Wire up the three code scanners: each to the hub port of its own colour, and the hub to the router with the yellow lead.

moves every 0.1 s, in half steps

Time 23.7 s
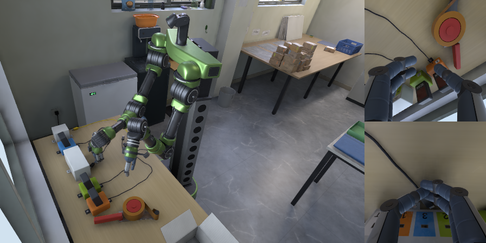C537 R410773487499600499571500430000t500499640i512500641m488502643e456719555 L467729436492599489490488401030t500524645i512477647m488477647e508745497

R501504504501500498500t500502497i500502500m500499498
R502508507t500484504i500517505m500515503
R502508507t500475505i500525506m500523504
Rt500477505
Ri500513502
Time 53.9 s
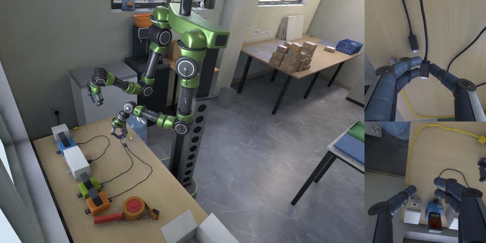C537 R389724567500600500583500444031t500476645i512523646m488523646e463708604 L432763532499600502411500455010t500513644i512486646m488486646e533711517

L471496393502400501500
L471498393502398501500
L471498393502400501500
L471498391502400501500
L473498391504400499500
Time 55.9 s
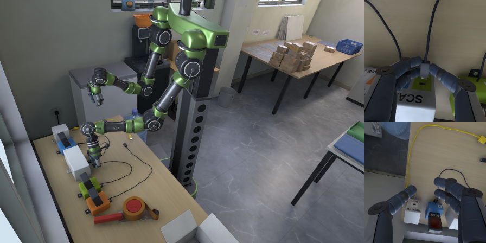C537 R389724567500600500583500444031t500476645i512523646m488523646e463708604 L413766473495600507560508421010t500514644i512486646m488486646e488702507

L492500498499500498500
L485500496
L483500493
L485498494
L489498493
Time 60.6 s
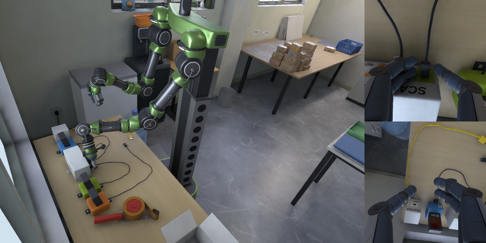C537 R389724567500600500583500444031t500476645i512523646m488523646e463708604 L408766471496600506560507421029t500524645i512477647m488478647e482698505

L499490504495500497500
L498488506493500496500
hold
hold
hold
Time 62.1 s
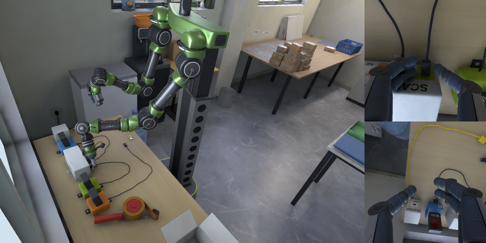C537 R389724567500600500583500444031t500476645i512523646m488523646e463708604 L408765471498600503561504420029t500524645i512477647m488477647e482698506

L529444531500510500500
L543440549498524499500
L557456575498548499500
L567476599498570501500
L571496612498586501500
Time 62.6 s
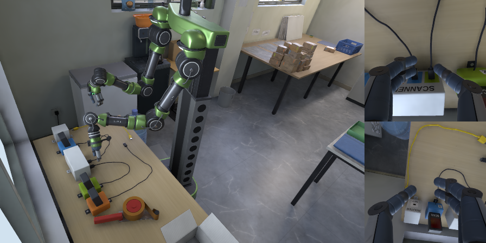C537 R389724567500600500583500444031t500476645i512523646m488523646e463708604 L415756481498600502544503410029t500524645i512477647m488477647e493704512

L574508617496594501500
L574512619496596499500
L574516619496598499500
L574516619498598499500
L574516619498598499500
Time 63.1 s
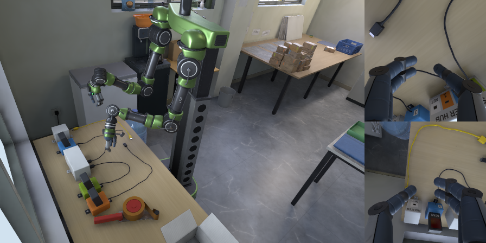C537 R389724567500600500583500444031t500476645i512523646m488523646e463708604 L428758504500600500483500401029t500524645i512477647m488477647e518711519

L574516619500598500500
L572520617500594500500
L563530604500584500500
L553544587500570500500
L536554557500548500500
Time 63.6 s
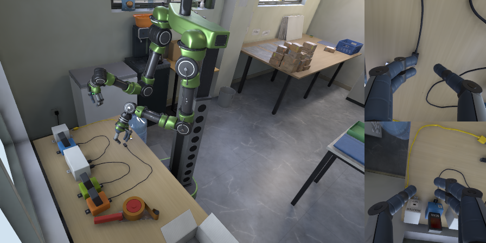C537 R389724567500600500583500444031t500476645i512523646m488523646e463708604 L441763525500600499431499428029t500524645i512477647m488477647e536711516

L520556532
L509542513
hold
hold
hold
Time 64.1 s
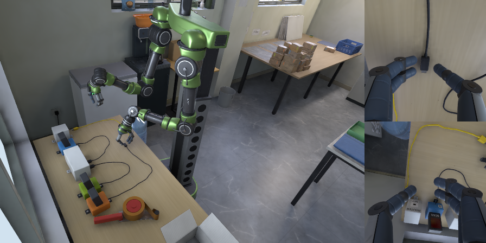C537 R389724567500600500583500444031t500476645i512523646m488523646e463708604 L443770529500600499423500437029t500524645i512477647m488477647e539710515

L502500501
hold
L502502501
L502508501
L502518501
L502520501
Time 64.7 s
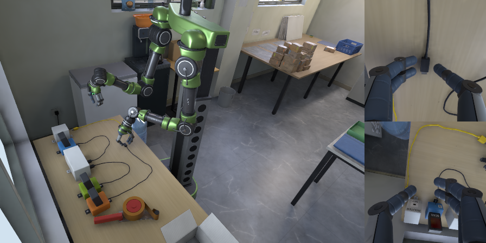C537 R389724567500600500583500444031t500476645i512523646m488523646e463708604 L443772529500600500423500437029t500524645i512477647m488477647e539710515

L502520501
L502516501
L502512501
hold
hold
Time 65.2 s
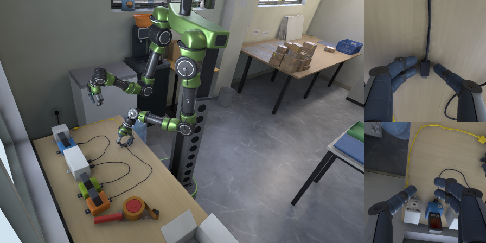C537 R389724567500600500583500444031t500476645i512523646m488523646e463708604 L443775529500600500423500437029t500524645i512477647m488477647e539710515

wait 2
L502500501502500499500t500496501i500506500m500505500
hold
Lt500495500m500505500
L502500501t500494500i500506500m500505500
Lt500494500i500506500m500505500
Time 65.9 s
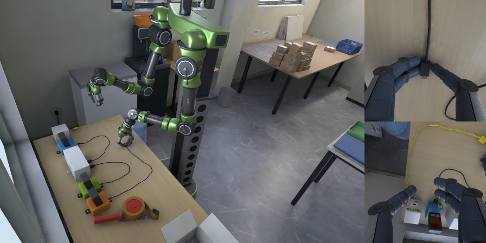C537 R389724567500600500583500444031t500476645i512523646m488523646e463708604 L443775529500600501423501437018t500518646i512484647m488482647e539710515

L502502501t500495500i500506500m500505500
Lt500499500i500501500m500506500
Lt500493497i500506498m500505498
Lt500482491i500514493m500513494
Lt500472484i500522489m500520490
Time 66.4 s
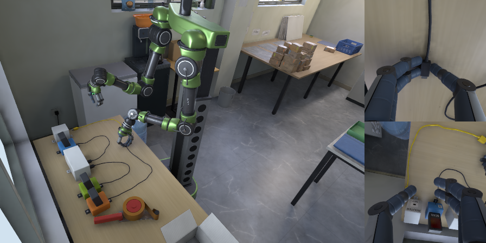C537 R389724567500600500583500444031t500476645i512523646m488523646e463708604 L443775529500600501423501437012t500515645i512487647m488486647e539710515

Lt500470483i500524488m500522489
Lt500472484
Lt500473485m500523489
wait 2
L502480501
L500458500500498500500
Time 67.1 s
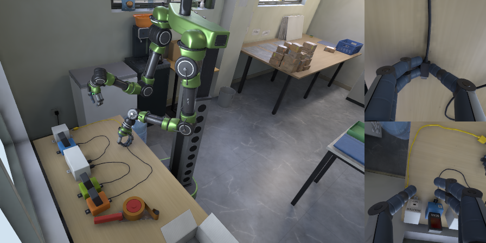C537 R389724567500600500583500444031t500476645i512523646m488523646e463708604 L443774529501600501423501437010t500514644i512486647m488486646e539710515

L490436491500488500500
L474426481500472500500
L452438462502448501500
L435458448502426501500
L422478436502412501500
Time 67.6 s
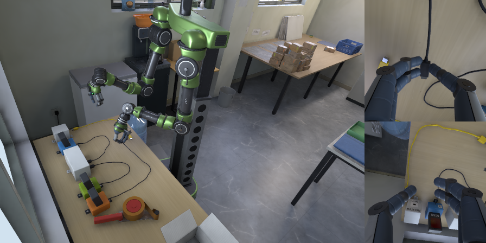C537 R389724567500600500583500444031t500476645i512523646m488523646e463708604 L436763523500600502442502418010t500514644i512486647m488486646e533711517

L417490430502406501500
L415496430502404501500
L416498428502402499500
L416498428502402499500
L416496428502402499500
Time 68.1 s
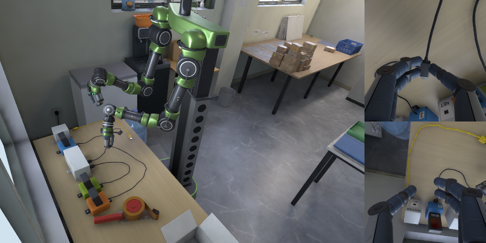C537 R389724567500600500583500444031t500476645i512523646m488523646e463708604 L420763510499600504503504400010t500514644i512487647m488486646e509709520

L416496428502402499500
L415498430505406497500
L417504430505414497500
L421508433503428497500t500474486i500525488m500523488
L433516443502450499500
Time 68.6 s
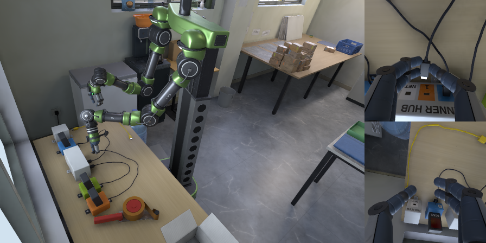C537 R389724567500600500583500444031t500476645i512523646m488523646e463708604 L404764496498600506557506418010t500514644i512487647m488486646e483700515

L446518455500472500500
L468516471
L483508485
L495502495
hold
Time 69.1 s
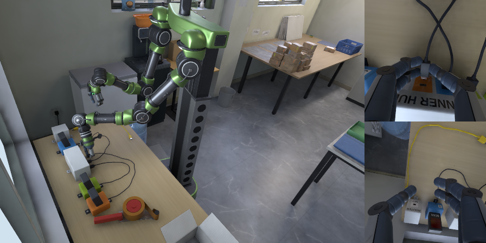C537 R389724567500600500583500444031t500476645i512523646m488523646e463708604 L398767491497600506563506423010t500514644i512487647m488486646e473694512

hold
hold
L495498495
L488496491499502502500
L485496488
L487496488
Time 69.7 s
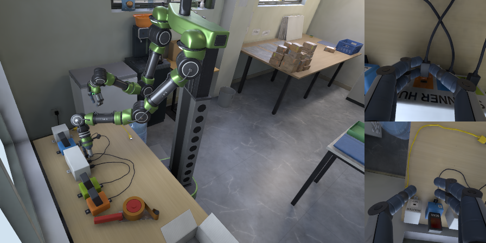C537 R389724567500600500583500444031t500476645i512523646m488523646e463708604 L396766490497600506563506422010t500514644i512487647m488486646e472692512

L490498491
L492498492
L493498494
L494498492
L492498492
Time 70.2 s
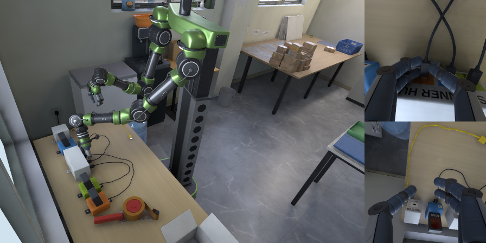C537 R389724567500600500583500444031t500476645i512523646m488523646e463708604 L395766489497600506563506422010t500514644i512487647m488486646e470691511

L490498491
L488498491
L488498491
L487496488
L488496491
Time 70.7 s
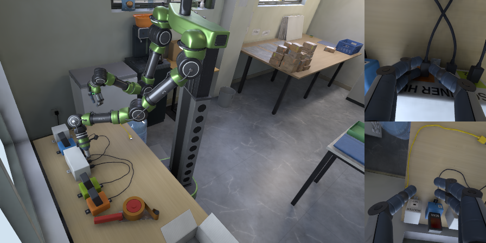C537 R389724567500600500583500444031t500476645i512523646m488523646e463708604 L394766488497600506562506422010t500514644i512487647m488486646e468689510

L488496491
hold
hold
Lt500472485i500524489m500522490
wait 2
L495498497
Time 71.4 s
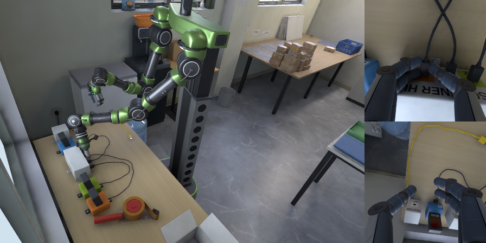C537 R389724567500600500583500444031t500476645i512523646m488523646e463708604 L394766488497600506562506422010t500514644i512486647m488486646e467688510

L500498500
L504498501
L504498501
hold
hold
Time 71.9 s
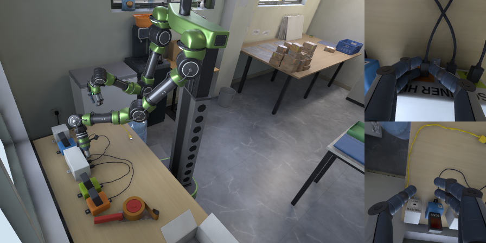C537 R388724567500600500583500444031t500476645i512523646m488523646e463708604 L394766488497600506562506422010t500514644i512486647m488486646e469690510

hold
L502498501t500479490i500519492m500517493
Lt500493497i500507498m500506498
Lt500501500i500499500m500499500
L500498500t500502500i500498500m500498500
Lt500503500i500497500m500497500
Lt500504500i500496500m500496500
Lt500508501i500493500m500492500
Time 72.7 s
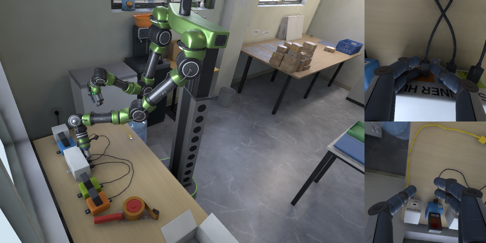C537 R389724567500600500583500444031t500476645i512523646m488523646e463708604 L394766488497600506562507422019t500519645i512482647m488483646e469690510

Lt500506501m500491500
Lm500492500
Li500498499m500494500
Lt500501500m500496500
L501492502498498499500
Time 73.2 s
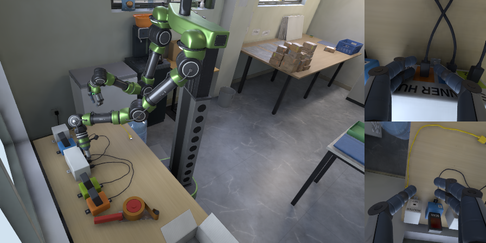C537 R389724567500600500583500444031t500476645i512523646m488523646e463708604 L394766488497600506562507422031t500524645i512477646m488475646e468690510

L500488506495498497500
Lm500499500
hold
L501496502498500499500m500501500
hold
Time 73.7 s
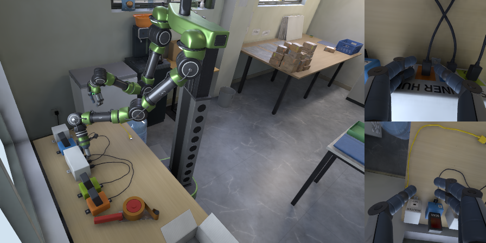C537 R389724567500600500583500444031t500476645i512523646m488523646e463708604 L394765489498600503563504422032t500524645i512477646m488474646e468689511

Lm500502500
Lm500502500
R500500500 L504494501
R492504498500502500500 L507478504499500504500m500502500
R480510497500504500500 L514458510496502507500
R467516493500506500500 L531434515494502515500
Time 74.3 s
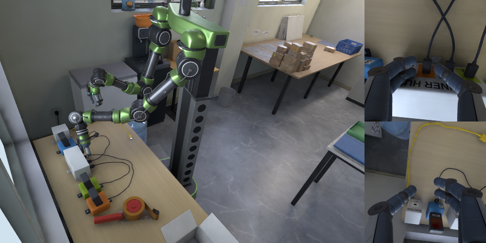C537 R387725566501600500582500443031t500476645i512523646m488523646e463708604 L394762489496600502562504422030t500524645i512477646m488477646e470691512

R457522491500508500500 L551416518490502520500
R447528490500510500500 L576404516490502530500
R439532488499512502500 L596398511488502538500
R429536487499514502500 L612398507486500544500
R422540483499516502500 L617402502485496548500
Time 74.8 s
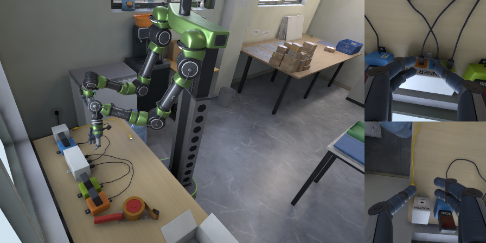C537 R376731564501600500578500438031t500476645i512523646m488523646e456705600 L408744492474596494560511421030t500524645i512477646m488477646e493705516

R417542484500516500500 L615406502487494550500
R415544484499516502500 L612408499486492552500
R421542485499514502500 L610408500486490552500
R427538485499514502500 L608410500489490551500
R435532487499512502500 L603414501489490549500
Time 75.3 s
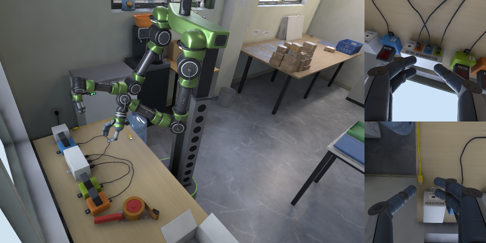C537 R360739560501600500571500430031t500476645i512523646m488523646e445700595 L428726492445582484558524422030t500524645i512477646m488477646e525711518

R445528489499510502500 L595422501491492543500
R453524491499508502500 L581432501492494537500
R464518495499508502500 L565446499494494530500
R476512496 L542464499
L523480500
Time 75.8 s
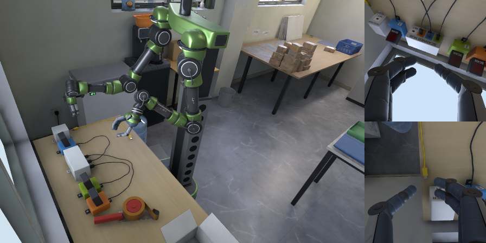C537 R352743559500600500568500426031t500476645i512523646m488523646e437695591 L441715491430568478556532423030t500524645i512477646m488477646e548709519

hold
R499500502500500500500
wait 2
R502498501
R502506501e498506499 L501508502e500508500
R502520501e498520499 L501522502e500522500
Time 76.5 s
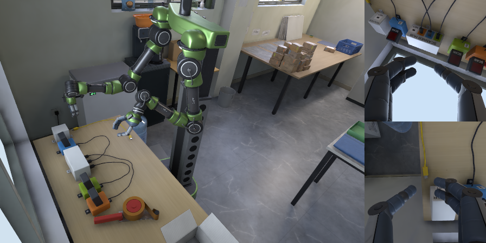C537 R352744559500600500567500426031t500476645i512523646m488523646e437694591 L442715492429567477555533424030t500524645i512477646m488477646e549709519

R502540501e498536499 L502540501e502538501
R502558501e498548499 L502558501e504548501
R502562501e498554499 L502562501e506554502
R502560501e498556499 L502562501e504556501
R502558501e498556499 L504560501e502556501
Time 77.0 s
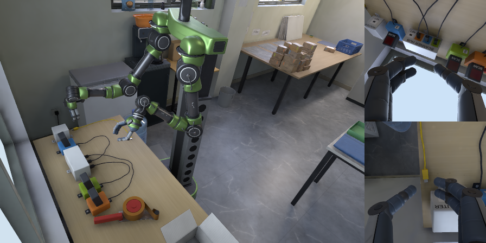C537 R352753558500600500567500426031t500476645i512523646m488523646e437702591 L442724492429567477555533423030t500524645i512477646m488477646e550717519

R502556501e498556499 L504558501e500558500
R502556501e498556499 L502558501e500558500
R501556502e498556499 L501556502e498558501
R501554502e498556499 L501554502e498558501
R501552502e498556499 L501552502e496558501
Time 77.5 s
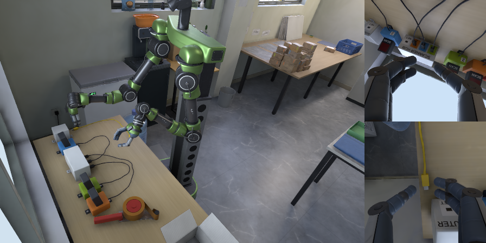C537 R352765559500600500567500426031t500476645i512523646m488523646e437713591 L442736492429567477555533423030t500524645i512477646m488477646e550728519

R502542501e498556499 L502542501e492560500
R502528501e496542499 L502528501e491546502
hold
hold
hold
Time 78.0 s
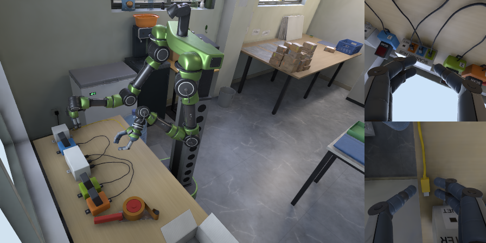C537 R352770559500600500567500426031t500476645i512523646m488523646e437721591 L442741492429567477555533424030t500524645i512477646m488477646e549735519

hold
R502510501
R502518501
R504524501
R504522501
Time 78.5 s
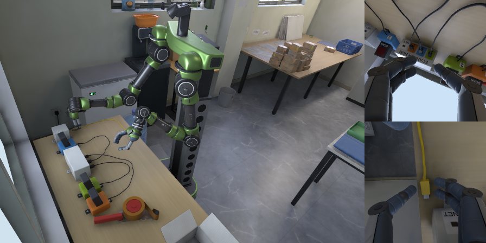C537 R352773558500600500567500426031t500476645i512523646m488523646e437721591 L442741492429567477556533424030t500524645i512477646m488477646e549735519

R504516501
R502510501
R502506501
hold
hold
hold
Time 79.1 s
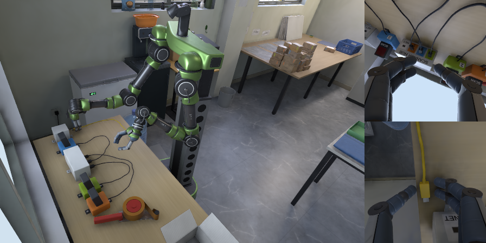C537 R352775558500600500567500426031t500476645i512523646m488523646e437721591 L442741492429567477555533424030t500524645i512477646m488477646e549735519

R501500502499500502500t500504500i500496500m500496500
Ri500495500
R501500502498498501500t500505500m500496500
R501500502t500505500i500495500m500496500
Rt500504500i500495500m500496500
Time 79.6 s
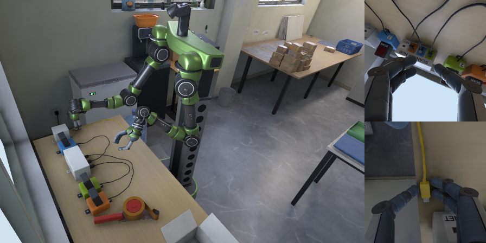C537 R352775559500600499568500427019t500482645i512518647m488519646e438722591 L442741492429567477555533424030t500524645i512477646m488477646e549735519

Rt500505500i500495500m500496500
R502500501t500504500i500495500m500496500
Rt500499500i500499500m500496500
Rt500501500m500499500
Rt500512495i500491497m500492497
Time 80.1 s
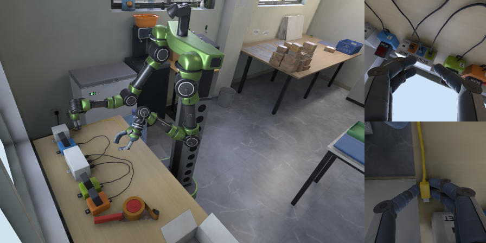C537 R352775559500600499568500427015t500483646i512515647m488515647e438722592 L442741492429567477555533424030t500524645i512477646m488477646e549735519

Rt500524489i500483493m500485494
Rt500530483i500477489m500479490
R502500501m500479490
Rt500527485i500477489m500478490
Rt500524487i500478490m500480491
Rt500519492i500483493m500484494
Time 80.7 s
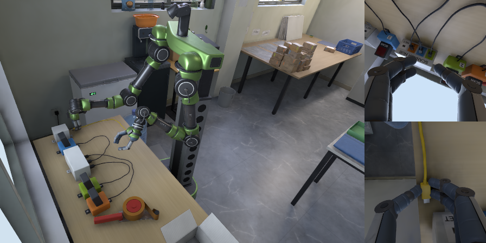C537 R352775559500600499568500427010t500487644i512514646m488514646e438722592 L442741492429567477555533424030t500524645i512477646m488477646e549735519

R502498501t500518492
R502484501t500520491i500482492m500483493
R502470499t500520491i500483493m500484493
R506456485498502499500t500519491m500485493
R513452468497504497500
